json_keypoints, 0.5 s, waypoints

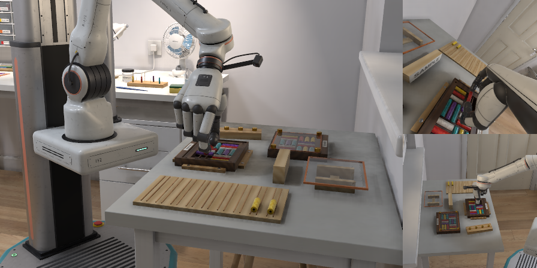R 584 0 33, 0 0 -100, 49 -87 0, 21, tips 24 37 155, 24 95 157, 9 64 90, -14 60 80, -31 59 73. Base. Camera 1339 -787 377, -68 68 -27, 71 71 1
{"arm": {"points": [584.2, 0.1, 152.7, 574.1, 18.3, 32.8, 594.3, -17.4, 32.7], "thumb": [23.9, 36.9, 154.7], "index": [24.0, 94.7, 156.6], "middle": [9.2, 63.6, 89.7], "ring": [-14.2, 60.5, 80.2], "little": [-31.4, 59.1, 72.7]}, "base": [0.0, 0.0, 0.000]}

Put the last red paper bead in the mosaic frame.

{"arm": {"points": [585.2, -2.0, 138.7, 578.9, 9.4, 18.7, 591.3, -12.2, 18.6], "thumb": [24.0, 40.6, 153.3], "index": [24.4, 91.3, 155.2], "middle": [9.2, 62.5, 93.9], "ring": [-14.2, 59.4, 83.2], "little": [-30.4, 58.1, 75.8]}, "base": [0.3, 0.0, 0.000]}
